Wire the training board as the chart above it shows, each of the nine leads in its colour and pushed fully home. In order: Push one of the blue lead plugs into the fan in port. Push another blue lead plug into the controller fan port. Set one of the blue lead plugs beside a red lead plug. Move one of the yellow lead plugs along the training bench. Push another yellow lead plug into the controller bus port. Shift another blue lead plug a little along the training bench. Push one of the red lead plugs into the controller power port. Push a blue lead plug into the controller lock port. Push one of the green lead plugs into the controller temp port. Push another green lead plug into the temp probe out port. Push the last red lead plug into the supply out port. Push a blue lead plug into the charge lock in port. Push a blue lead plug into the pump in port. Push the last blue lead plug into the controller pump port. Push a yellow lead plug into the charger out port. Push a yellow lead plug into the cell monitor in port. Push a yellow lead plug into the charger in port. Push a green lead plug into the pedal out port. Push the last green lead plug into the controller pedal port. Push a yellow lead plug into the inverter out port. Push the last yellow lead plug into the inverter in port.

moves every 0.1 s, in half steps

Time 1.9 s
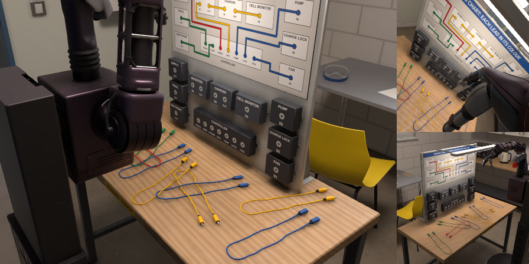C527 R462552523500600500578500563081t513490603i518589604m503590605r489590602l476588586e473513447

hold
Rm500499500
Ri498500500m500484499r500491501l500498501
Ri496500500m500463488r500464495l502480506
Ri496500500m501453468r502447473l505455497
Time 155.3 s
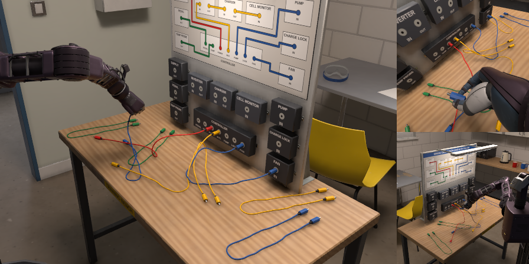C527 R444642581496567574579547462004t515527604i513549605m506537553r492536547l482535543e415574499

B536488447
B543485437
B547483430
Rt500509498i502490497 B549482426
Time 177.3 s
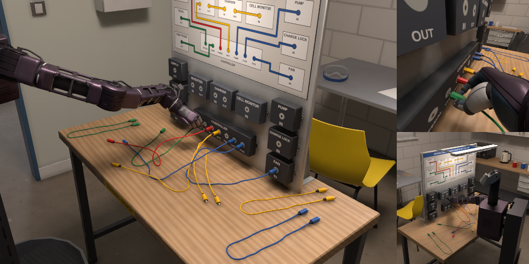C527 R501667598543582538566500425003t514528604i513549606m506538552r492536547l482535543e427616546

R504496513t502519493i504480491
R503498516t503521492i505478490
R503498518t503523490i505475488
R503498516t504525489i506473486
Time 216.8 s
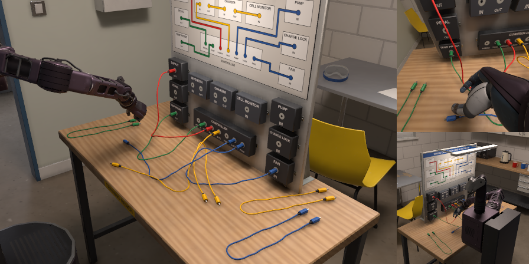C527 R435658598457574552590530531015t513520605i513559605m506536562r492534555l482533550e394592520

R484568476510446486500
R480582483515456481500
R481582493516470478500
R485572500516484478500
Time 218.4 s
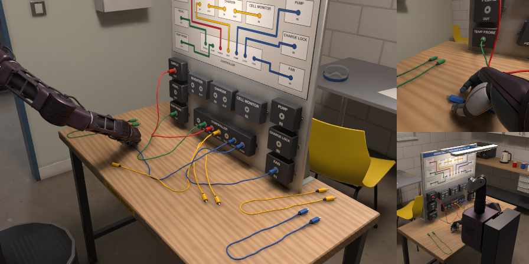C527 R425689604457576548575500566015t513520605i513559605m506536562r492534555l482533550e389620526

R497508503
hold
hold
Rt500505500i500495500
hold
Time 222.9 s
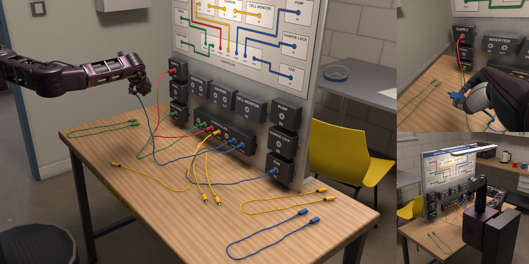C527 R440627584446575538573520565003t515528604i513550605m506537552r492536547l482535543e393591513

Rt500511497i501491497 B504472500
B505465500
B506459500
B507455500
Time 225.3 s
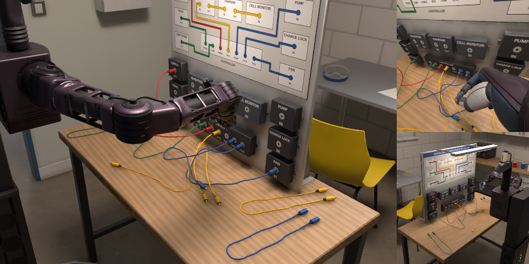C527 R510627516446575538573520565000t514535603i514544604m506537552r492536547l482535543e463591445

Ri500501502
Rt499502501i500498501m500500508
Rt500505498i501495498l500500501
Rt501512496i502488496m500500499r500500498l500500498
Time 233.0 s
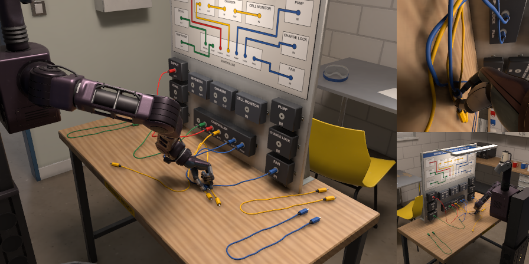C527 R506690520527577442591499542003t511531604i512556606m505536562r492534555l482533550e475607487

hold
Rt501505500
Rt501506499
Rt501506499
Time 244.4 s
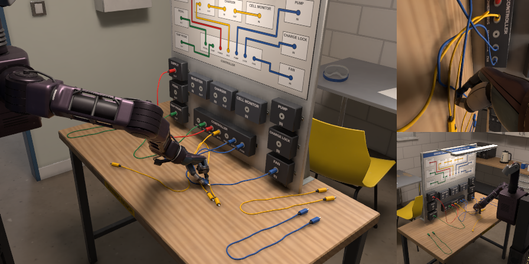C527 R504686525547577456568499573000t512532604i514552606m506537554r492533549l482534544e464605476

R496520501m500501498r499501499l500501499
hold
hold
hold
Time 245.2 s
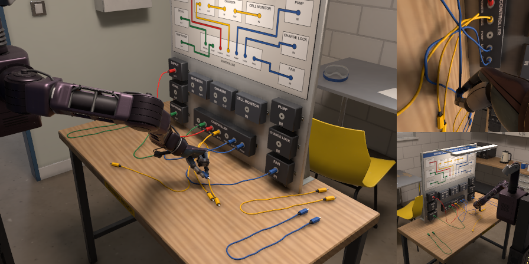C527 R505676525545576453568505573000t513532604i513552606m506538552r491535547l482535543e465600475

R496396493479480519500
R490412482478464517500e496442439
R487440473485450511500
R486462469491442505500e480486408
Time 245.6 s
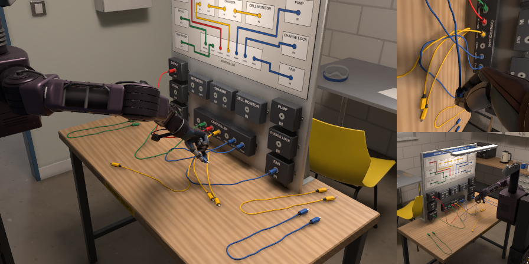C527 R503661521550575456546520587000t513532604i513552606m506538552r491535547l482535543e464589465

R487474466494436502500e471496400
R487476464494436502500
R487476464494438502500e462498413
R485476467496438501500
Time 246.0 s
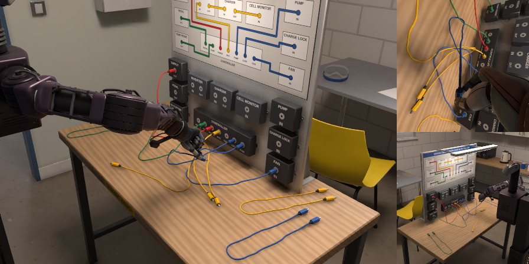C527 R501656515563574478505524597000t513532604i513553606m506538552r491535547l482535543e458587447

R487478466496438501500e460500431
R489478466496436499500e460504439
R491478465495436497500
R491478465495438497500
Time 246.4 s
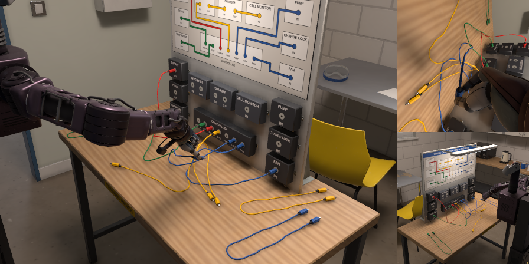C527 R500652509568573504465527589000t514532604i513553606m506538552r491535547l482535543e451588434

R492478469495444497500t502522490i504476489r500501500
R493482477497452499500
R496488487498470501500
R497496497500486500500
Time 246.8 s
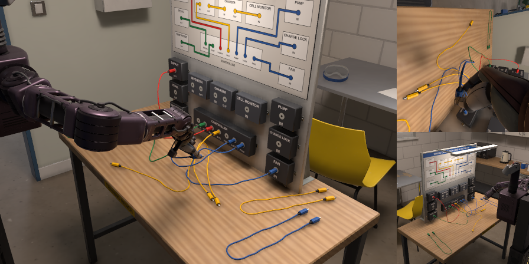C527 R499648505565573522442529576000t514532604i513553606m506538552r492536547l482535543e447588430

hold
hold
R498498501498500501500
hold
Rt500522490
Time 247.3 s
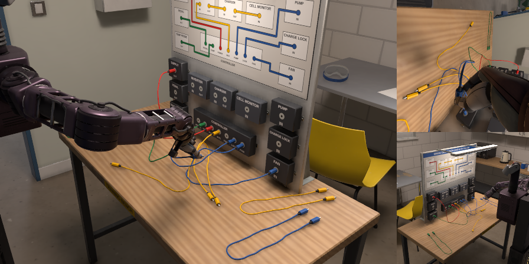C527 R499649505565573522442529576000t514532604i513553606m506538552r492536547l482535543e447588430

hold
hold
B505496500
B515487500
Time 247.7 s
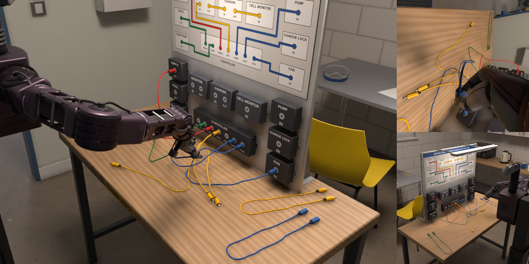C527 R499648505565573522442529576000t513532604i513553606m506538552r492536547l482535543e448588430

B526476500
B535468500
R507506502 B540464500
B541463500
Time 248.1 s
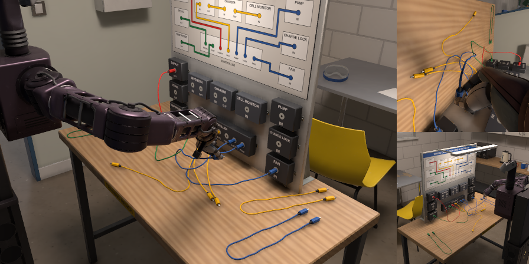C527 R518649503565573522442529576000t513532604i513553606m506538552r492536547l482535543e466588428

B537467500
B530473500
B519482500
B508492500
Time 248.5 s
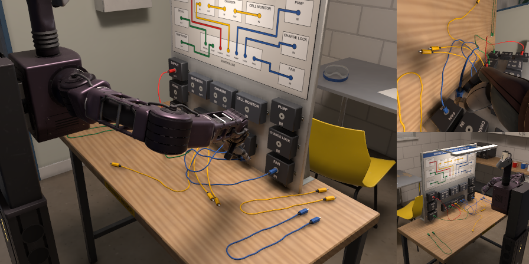C527 R536649502564574521442529576000t513532604i513553606m506538552r492536547l482535543e484588427

hold
hold
hold
hold
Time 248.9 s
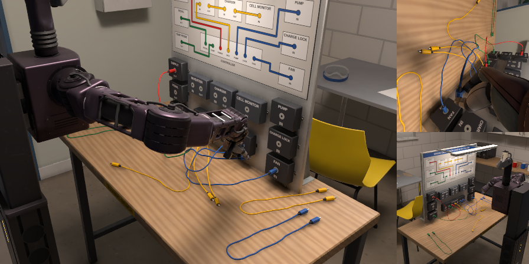C527 R535648502565573522442529576000t513532604i513553606m506538552r492536547l482535543e484588427

hold
Rt500522490
hold
hold
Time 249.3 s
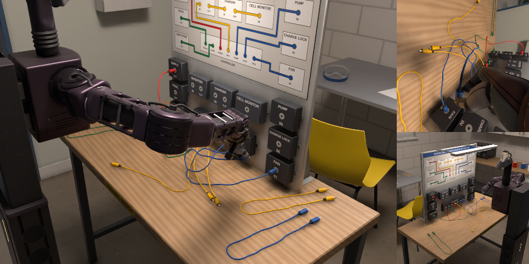C527 R536649502565573522442529576000t512532604i513553606m506538552r492536547l482535543e484588427

hold
hold
R521500519
R545498536503500501500
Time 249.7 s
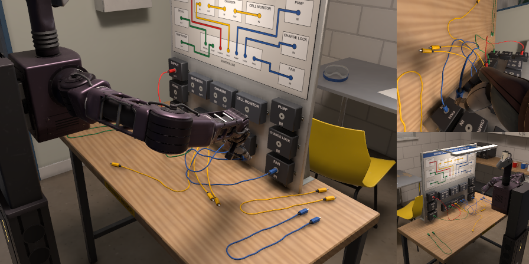C527 R537649502565573522442529576000t511532604i513553606m506538552r492536547l482535543e485588428

R570500556503500503500
R578500564503500503500
R571498560
R554498546
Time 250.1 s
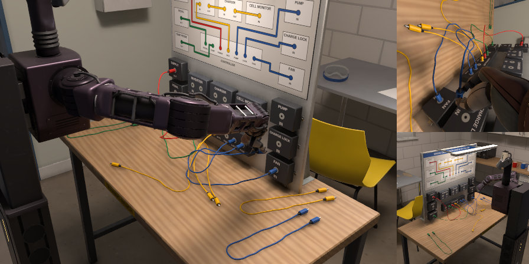C527 R551649514563574523441526576000t511532604i513553606m506538552r492536547l482535543e495588443

R531496524502502499500
R511496509
hold
R496498501
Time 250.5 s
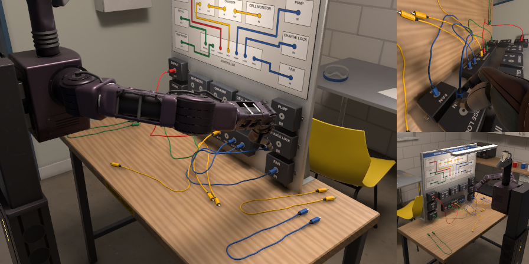C527 R555649517563574523441525577000t510532604i513552606m506538552r492536547l482535543e497589448

hold
Rt504522490i504476489
hold
hold
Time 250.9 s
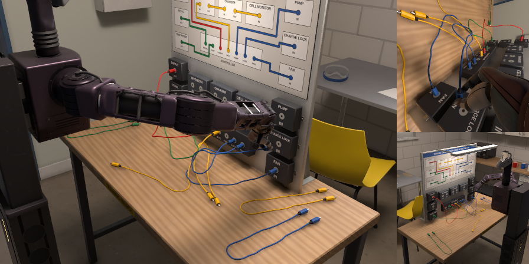C527 R555649517563574523442526577000t510532604i514552606m506538552r492536547l482535543e497589447

hold
hold
hold
Rt505522490
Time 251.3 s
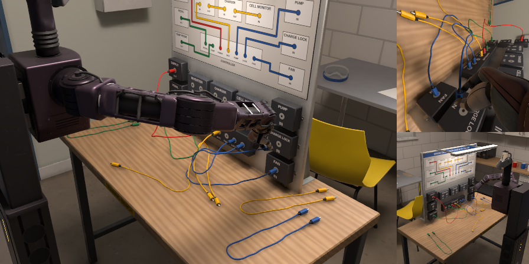C527 R555649517563574523442526577000t510532604i514552606m506538552r492536547l482535543e497589447

hold
hold
R505498503503498495500
R515496508508496487500
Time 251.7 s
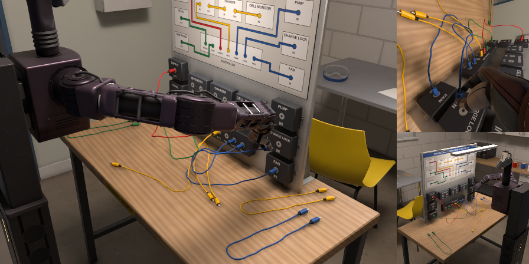C527 R555649517563574523442526577000t511532604i514552606m506538552r492536547l482535543e497589447

R518494511513496481500e502510499
R514496510514496479500
R509496510512496484500
R507500508
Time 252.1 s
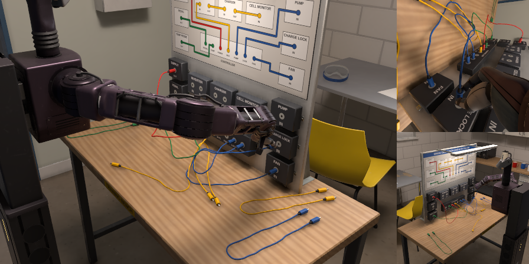C527 R559648519571563532442526578000t511532604i514552606m506538552r492536547l482535543e497591447

R507500508
R507498508t506522490
R504498507
R505500503
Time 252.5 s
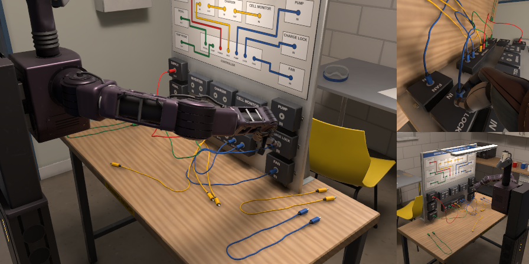C527 R561648521571562533442526577001t513532604i514552606m506538552r492536547l482535543e497592448

R507502502
R509502503
hold
Rt502522490
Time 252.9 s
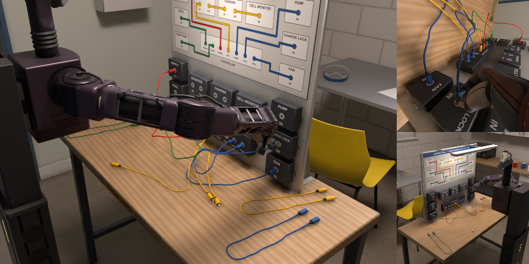C527 R561648521571562533442526577000t514532604i514552605m506538552r492536547l482535543e498592449

R507500502
hold
hold
R512498505t501524489i504474488
R514498506t502525488i505473487
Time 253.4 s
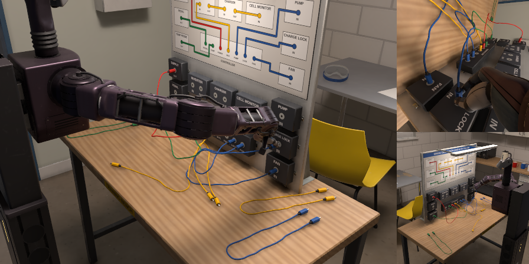C527 R561648521571562533442526577000t514532604i514552605m506538552r492536547l482535543e498592450

R517498507t502526487i505472486
R519498509
R517500507501502497500
hold
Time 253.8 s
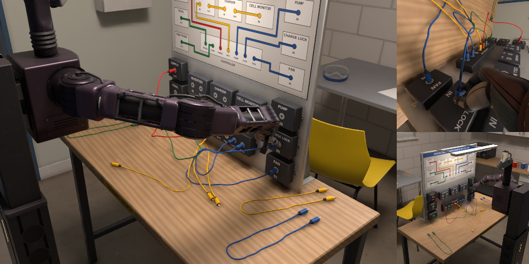C527 R562647522571562533442526577000t515533604i513553605m506538552r492536547l482535543e498593451

Rt500524488
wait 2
R505500503t499513495i502485495
R498500501t500501500i500499500
R497508503t500498500i500502500
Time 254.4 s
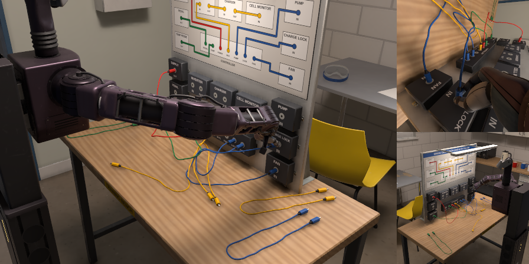C527 R562648521571562533442526577001t515532604i513554606m506538552r492536547l482535543e498593450

R492514502t500496500i500504500
R476512491t499491500i500504500m500500502r500500501l500500501
R459504477t498491500i500503500m500499505r500499504l500499503
R466498477t498493500i500499500r500499503l500499502
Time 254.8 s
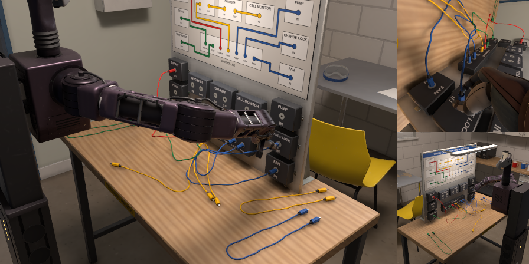C527 R558650520572562533443526578011t514524604i512559606m506538555r492535549l482534544e496593446

Rt499497500m500500505r500499505l501499504
Rt499500500m500500505r500499504l500500503
Rr500499504
Rm499499503r500500502l500500501
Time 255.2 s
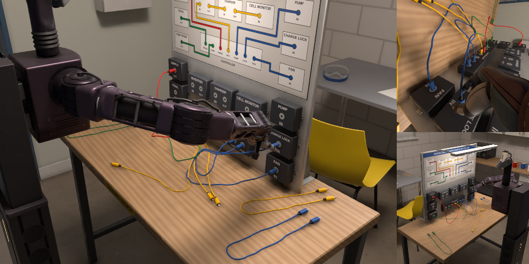C527 R557650518572562533443526578013t513522604i513557606m506537561r492534554l482534548e495592444

Rm499500501l500500501
Rt500505500i500493500m500500501r500500501l501499502
hold
Ri501493499
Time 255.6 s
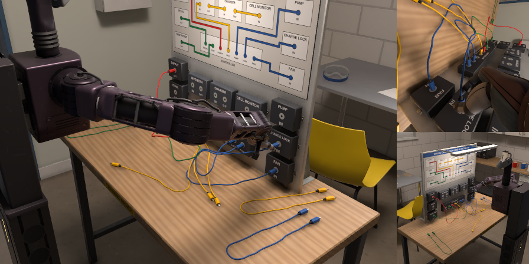C527 R557650518572562533443526578006t513525604i513552606m505537562r492534556l482533550e495592444

Rt500504500i501493500
Rt500504500i501494500
Rt500504500i500500499
Rt500504500
